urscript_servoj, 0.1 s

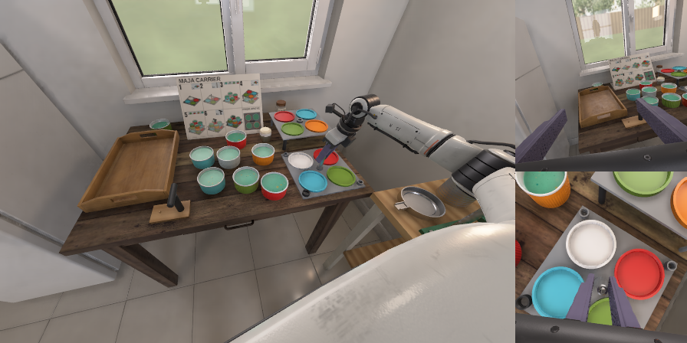R joints 45 66 -42 78 -105 77 -8, 529 -503 72, 27 6 -96, 21 -98 0, 26. L joints -17 22 83 143 -75 88 -22, 312 377 339, 91 -36 -22, -37 -93 -1, 128. Torso joints 336. Base. Camera 143 -33 546, 64 -29 -72, -41 -91 0
servoj([0.7939, 1.1524, -0.7278, 1.3552, -1.8390, 1.3365, -0.1482]) # right
rq_move(203) # right
servoj([-0.3035, 0.3892, 1.4415, 2.5023, -1.3071, 1.5303, -0.3766]) # left
rq_move(0) # left
set_torso([0.336])
set_base([0.000, 0.000, 0.0000])

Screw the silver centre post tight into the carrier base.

servoj([0.9359, 1.0541, -0.7887, 1.1708, -1.8322, 1.5022, -0.6492]) # right
servoj([-0.3040, 0.3890, 1.4427, 2.5021, -1.3060, 1.5310, -0.3765]) # left
